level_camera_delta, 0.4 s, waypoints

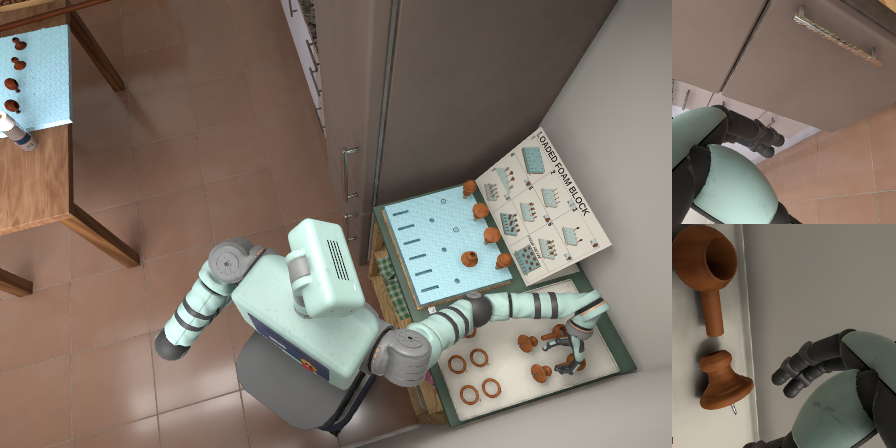R 572 1280 163, -59 79 -18, 47 16 -87, 46, tips 12 10 104, 20 69 105, 6 68 105. L -376 1524 504, -14 94 30, -61 16 -78, 81, tips 13 10 103, 18 -89 104, 3 -90 105. Base. Camera 2216, -3 91 42, 100 3 0

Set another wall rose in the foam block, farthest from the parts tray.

R505541466503533495501t500499500i500500500m500501500 L500500500 B500500500
